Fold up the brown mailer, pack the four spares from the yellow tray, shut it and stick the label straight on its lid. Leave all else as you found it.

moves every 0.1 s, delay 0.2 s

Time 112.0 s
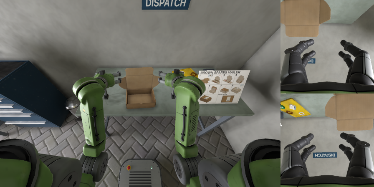C550 R543589358500547588400500500070t518457646i518543646m482543647r482457646e550618253 L459589357500547588400500500070t518543647i518457647m482457647r482543647e454620255 E500550

R501498496
hold
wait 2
Rt500499500i500502500m500502500r500499500
Rt500492502i500508502m500508502r500492502
Rt500483503i500519502m500519502r500481502
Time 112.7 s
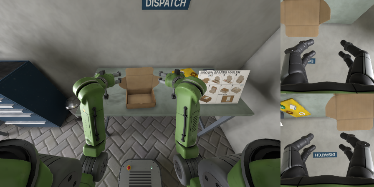C550 R544589358500547588400500500070t518457646i518543646m482543647r482457646e550617253 L459589357500547588400500500070t518543647i518457647m482457647r482543647e454620255 E500550

Rt500474500i500526500m500526500r500474500
Rt500477498i500523498m500523498r500477498
Rt500486498
Rt500494499
Rr500498500
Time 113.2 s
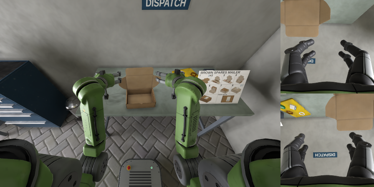C550 R544589358500547588400500500125t518429647i518570647m482570648r482430647e550618253 L459589357500547588400500500070t518543647i518457647m482457647r482543647e454620255 E500550

Ri500501500m500501500
hold
R500496499e500496500 L500496499e500497500
R500489499e500489500 L500489499e500490500
R500481498e500481500 L500481498e500482500
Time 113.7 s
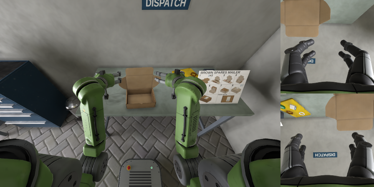C550 R544589358500547588400500500126t518426647i518574646m482574647r482426647e550618253 L459589357500547588400500500070t518543647i518457647m482457647r482543647e454620255 E500550

R500474498e500477502 L500474498e500476501
R500470498e500473504 L500470498e500473503
R500472499e500474502 L500472499e500474502
R501475499e500476500 L500475499e500476501
R501477499e500477500 L500477499e500477500
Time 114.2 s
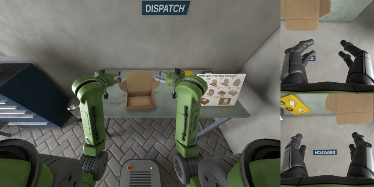C550 R544587358500547588400500500126t518426647i518574646m482574647r482426647e550617254 L459587357500547588400500500070t518543647i518457647m482457647r482543647e454619256 E500550

R500478498e500478500 L500478499e500478499
R500482498e500480497 L500482498e500481497
R500490498e500487497 L500490498e500488496
hold
hold
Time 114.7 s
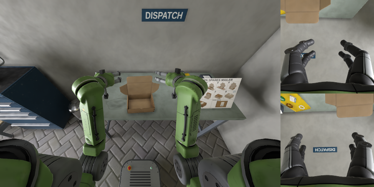C550 R544588358500547588400500500126t518426647i518574646m482574647r482426647e550618253 L459588357500547588400500500070t518543647i518457647m482457647r482543647e454620255 E500550

hold
hold
hold
B502499498
B508495493
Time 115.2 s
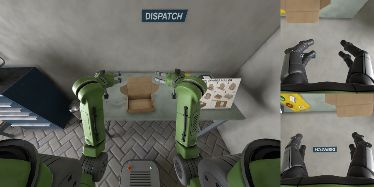C550 R544588358500547588400500500126t518426647i518574646m482574647r482426647e550617253 L459588357500547588400500500070t518543647i518457647m482457647r482543647e454619255 E500550

B515490485
B522485478
B529481471
B536477465
B541473458
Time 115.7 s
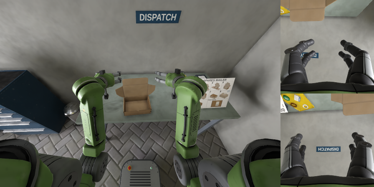C550 R544587358500547588400501500126t518426647i518574646m482574647r482426647e550617253 L460588358501546589400501500070t518543647i518457647m482457647r482543647e454620255 E500550

B545469453
B550466449
B553463446
B556461443
B558460441
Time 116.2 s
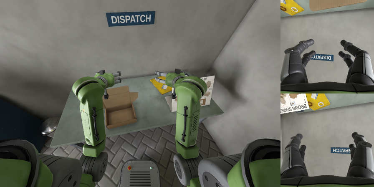C550 R544588358500547588400501500126t518426647i518574646m482574647r482426647e551617253 L459588357500547588400501500070t518543647i518457647m482457647r482543647e455619255 E500550

B560459439
B560458438
L501499498 B559458439
B557460441
B555462443
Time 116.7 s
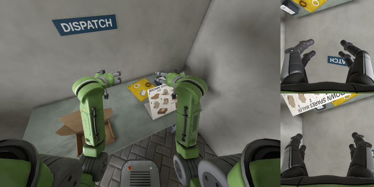C550 R544588357500547588400500500126t518426647i518574646m482574647r482426647e548617250 L459588357500547588400501500070t518543647i518457647m482457647r482543647e452619250 E500550

B553464446
B549467450
R499499498 B544470455
R499499498500500500500 B539473460
B534477466
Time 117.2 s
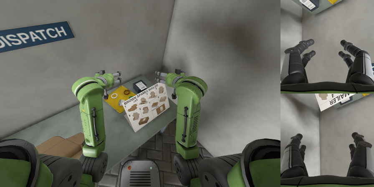C550 R544588357500547588400500500126t518426647i518574646m482574647r482426647e547617250 L459588357500547588400500500070t518543647i518457647m482457647r482543647e451619250 E500550

B528482473
B521487479
B513492486
R496498497 B506496493
hold
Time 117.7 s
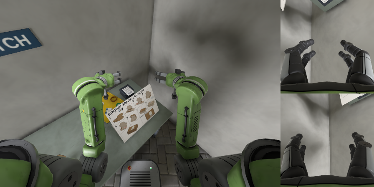C550 R544588357500547588400500500126t518426647i518574646m482574647r482426647e549617251 L459588356500547588400500500070t518543647i518457647m482457647r482543647e452619253 E500550

hold
hold
hold
hold
hold
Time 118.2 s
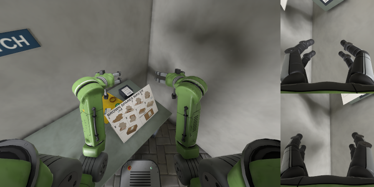C550 R544588358500547588400500500126t518426647i518574646m482574647r482426647e550617253 L459588357500547588400501500070t518543647i518457647m482457647r482543647e454619255 E500550

hold
hold
hold
L496526505487491494500t500496500i500505500m500504500r500496500e502497514
L493553513474482488500t500496499i500506499m500506499r500494499
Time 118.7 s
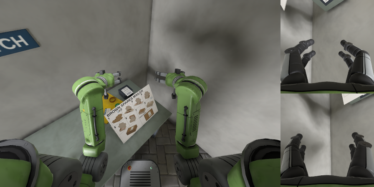C550 R544588358500547588400500500126t518426647i518574646m482574647r482426647e550617252 L459588357500547588400500500070t518543647i518457647m482457647r482543647e453619255 E500550

L491565519468478486500t500486498i500520497m500520497r500480497e504486536
L491565519467478486500t500498500i500502500m500502500r500498500
L490565519467478485500
L490565517468479486500
L489565515472481487500e494487541
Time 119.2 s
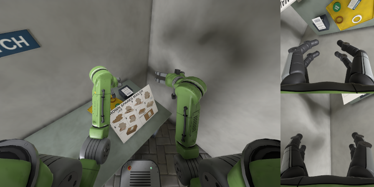C550 R544589358500547588400500500126t518426647i518574646m482574647r482426647e550617252 L455614364491579560406512470047t518533646i518470645m482470645r482530645e455615268 E500550

L489566514477484489500i500498500
L489567515483488492500
R500499499 L490568515487491494500
L490568515490493495500
L490568515491493495500
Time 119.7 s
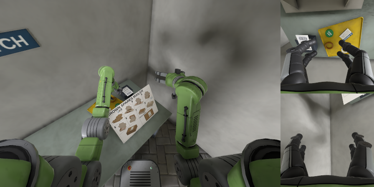C550 R544588357500547588400500500126t518426647i518574646m482574647r482426647e550617252 L450652372498599513424507435060t518538647i518462646m482462647r482538647e452608287 E500550

L490566515491493495500
L490561514492494496500
L493540509496496498500
L497518503e498503509
L500504500501500500500
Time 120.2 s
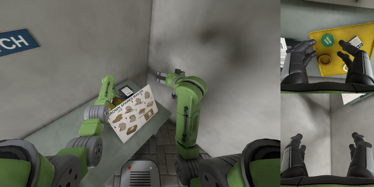C550 R544588357500547588400500500126t518426647i518574646m482574647r482426647e550617252 L445685379506600494433499426060t518538647i518462646m482462647r482538647e447608305 E500550

L501500498501500500500
hold
hold
hold
hold
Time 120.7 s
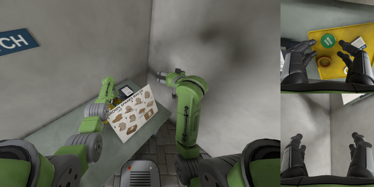C550 R544587357500547588400500500126t518426647i518574646m482574647r482426647e550617253 L445687380506600494434500425060t518538647i518462646m482462647r482538647e447608308 E500550

hold
L500499499
L500499499
hold
hold
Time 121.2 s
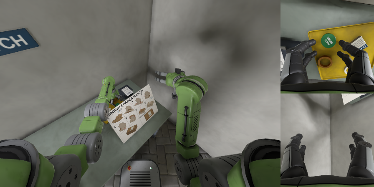C550 R544587357500547588400500500126t518426647i518574646m482574647r482426647e550617252 L445687380506600494433500425060t518538647i518462646m482462647r482538647e447608307 E500550

hold
L500515496500502500500t500501500i500499500m500498500r500502500
L499530493500503499500
L499532493499503499500
L500522497t500497500i500503500m500503500r500497500
L501511498t500491500i500509500m500509500r500491500
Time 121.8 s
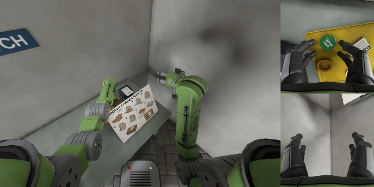C550 R544587357500547588400500500126t518426647i518574646m482574647r482426647e550617252 L444693379507600494432500427061t518538647i518462646m482461647r482539647e446609308 E500550

Lt500488500i500512500m500512500r500488500
Lt500487499i500512500m500512500r500488500
Lt500498499i500506500m500512500r500488500
Lt500497499i500504499m500504499r500497499
Lt500493498i500510497m500510497r500492498
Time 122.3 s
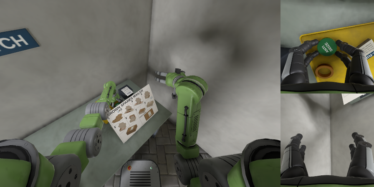C550 R544587357500547588400500500126t518426647i518574646m482574647r482426647e550617253 L444698379507600494431500428042t518528647i518471647m482469647r482530647e446610310 E500550

Lt500488497i500515496m500514496r500487496
Li500515496m500514496r500486496
hold
L500500497r500487497
L500489497
L500475497500500500500
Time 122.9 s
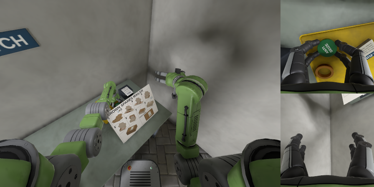C550 R544587357500547588400500500126t518426647i518574646m482574647r482426647e550617253 L444699379507600494431500428039t518527646i518473646m482471646r482528646e446610310 E500550

L501463497502501501500e502503485
Re500499499 L502458495503502501500e504504482
L505452492506504502500
L507447489508505503500
L509444486508506504500
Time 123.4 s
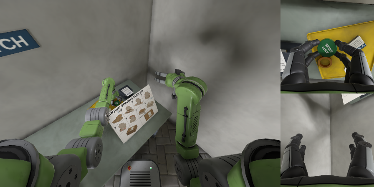C550 R544588357500547588400500500126t518426647i518574646m482574647r482426647e550617252 L445687377506600496430501429039t518527646i518473646m482471646r482528646e447612303 E500550

L510442486508506504500
L510441485508506504500
L510441484509506504500
L510441485510507505500
L510442485512508506500
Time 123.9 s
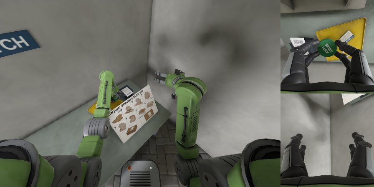C550 R544589357500547588400500500126t518426647i518574646m482574647r482426647e550618252 L449659372500599511423507437038t518527646i518473646m482471646r482528646e451613289 E500550

L510442485518512508500
L509443484523516510500
L509444484526517511500
L508444484527517512500
Re500499501 L508445485527518512500e501522475
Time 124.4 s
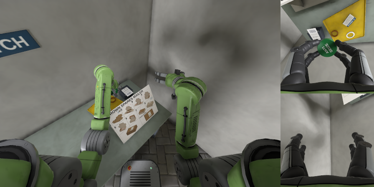C550 R544589357500547588400500500126t518426647i518574646m482574647r482426647e550618252 L454626364492589545410513459039t518527646i518473646m482471646r482528646e454613275 E500550

L508446485527518512500
L507446485527518512500
L507448486526516511500
L504467491517510507500
L502487496
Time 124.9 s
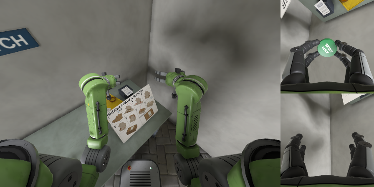C550 R544587358500547588400500500126t518426647i518574646m482574647r482426647e550616253 L458595358497556583400504494039t518527646i518473646m482471646r482528646e454621262 E500550

hold
hold
hold
hold
B500499504
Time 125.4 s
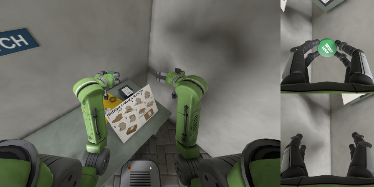C550 R544587358500547588400500500126t518426647i518574646m482574647r482426647e550616253 L459589357500547588400500500039t518527646i518473646m482471646r482528646e454624259 E500550

B498495515
B496489531
L501499498 B495483547
B494478559
B494475568
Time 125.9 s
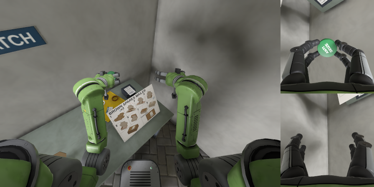C550 R544587357500547588400500500126t518426647i518574646m482574647r482426647e551616251 L459590357500547588400500500039t518527646i518473646m482471646r482528646e455624260 E500550

B493474572
B493474573
B493475568
B495478560
B496483548
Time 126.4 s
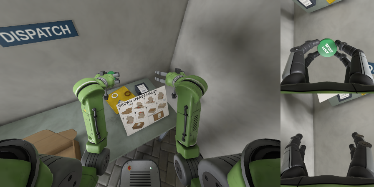C550 R544587358500547588400500500126t518426647i518574646m482574647r482426647e549616252 L459589357500547588400500500039t518527646i518473646m482471646r482528646e453624261 E500550

B497489534
B498494517
B500500508
B502504511
B504508522
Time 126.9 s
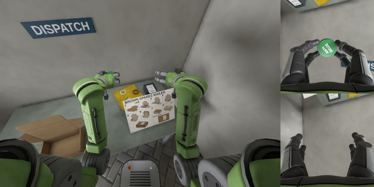C550 R544587358500547588400500500126t518426647i518574646m482574647r482426647e549616253 L458589357500547588400500500039t518527646i518473646m482471646r482528646e453624259 E500550

B507511534
B509514544
B510517553
B511520561
B512522568
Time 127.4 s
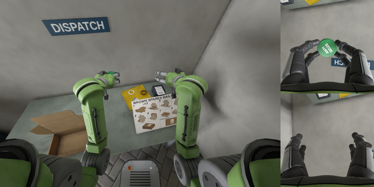C550 R544587358500547588400500500126t518426647i518574646m482574647r482426647e551616251 L459589357500547588400500500039t518527646i518473646m482471646r482528646e455624260 E500550

B513524574
B514526578
B515527581
B515527583
B514527583
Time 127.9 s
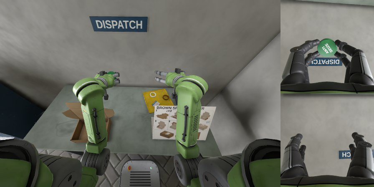C550 R544587358500547588400500500126t518426647i518574646m482574647r482426647e549616252 L459589357500547588400500500039t518527646i518473646m482471646r482528646e454624259 E500550

B514527581
B514526578
Li501515495m501513497r501488497 B513524574
B512522568
B511520560
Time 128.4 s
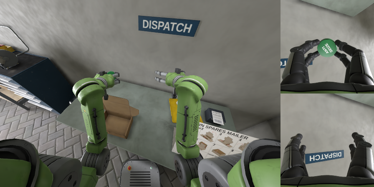C550 R544587357500547588400500500126t518426647i518574646m482574647r482426647e552616250 L459589357500547588400500500039t518527646i518473646m482471646r482528646e456624259 E500550

B510517552
B508513543
L502499498 B506510533
B504507522
B502504510
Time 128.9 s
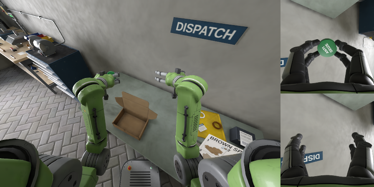C550 R544587357500547588400500500126t518426647i518574646m482574647r482426647e551616252 L459589357500547588400500500038t518527646i518473646m482471646r482528646e455624258 E500550

hold
hold
hold
hold
hold
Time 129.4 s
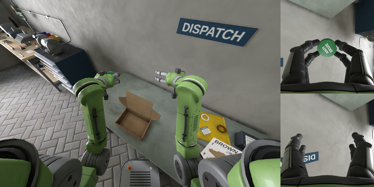C550 R544587358500547588400500500126t518426647i518574646m482574647r482426647e550616253 L459589357500547588400500500038t518527646i518473646m482471646r482528646e454624259 E500550

hold
hold
hold
hold
hold
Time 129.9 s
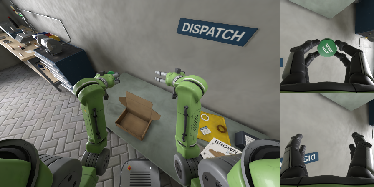C550 R544587358500547588400500500126t518426647i518574646m482574647r482426647e550616252 L459589357500547588400500500038t518527646i518473646m482471646r482528646e454624259 E500550

R522517514493499499500t500504500i500496500m500496500r500504500e504504521 Le500500499
R543535530486497499500t500510500i500490500m500491500r500509500e510501537
R554543538482497499500t500512500i500488500m500489500r500511500e516495541
R554543537482497498500t500510500i500489500m500489500r500511500
R553544534482497498500t500507500i500489500m500489500r500511500
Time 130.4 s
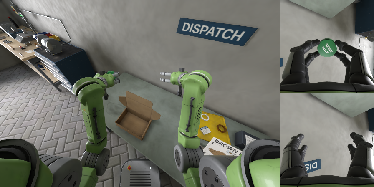C550 R555596366498558581400501497118t518433647i518567647m482567647r482433647e552617261 L459589357500547588400500500038t518527646i518473646m482471646r482528646e454623259 E500550

R552543530482497498500t500506500i500489500m500489500r500511500
R549542527483497498500t500505500i500489500m500489500r500511500
R547542525483497498500t500506500i500490500m500489500r500511500
R544543523482497498500t500507500i500495500m500496500r500504500
R542543520483498498500t500508500i500496500m500496500r500504500
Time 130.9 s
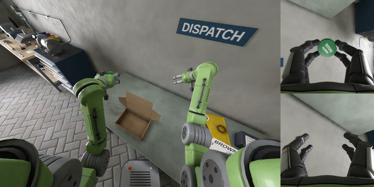C550 R581621382496581558400502490090t518444647i518550647m482551647r482449647e562610280 L459590357500547588400500500038t518527646i518473646m482471646r482528646e454624258 E500550

R539543509486498498500t500503500i500499500m500499500r500501500
R537542496489498498500t500504500i500487499m500487499r500513499
R538542483492499498500t500499500i500499500m500499500r500501500
R539541474494500498500t500501500i500499500m500499500r500501500
R541541468495499498500t500503499i500505500m500505500r500495500
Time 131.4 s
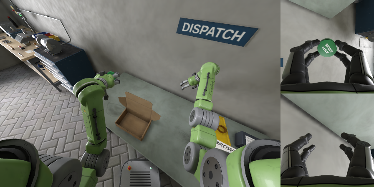C550 R603644386495594535401500485073t518452647i518541646m482542647r482458647e574602295 L459590357500547588400500500038t518527646i518473646m482471646r482528646e454624257 E500550

R543541466495499499500
R545542464495499499500
R547541462495499499500t500501500
R547541459495499499500
R547540457495500499500
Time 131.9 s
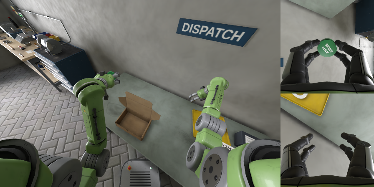C550 R625666370496597525401500483073t518455646i518545646m482545647r482455647e583609291 L459590357500547588400500500038t518527646i518473646m482471646r482528646e454624258 E500550

R546539455494500498500
R542534458495499498500 Li501514496m501512497r501488497
R527522471497499499500
R512509486
hold
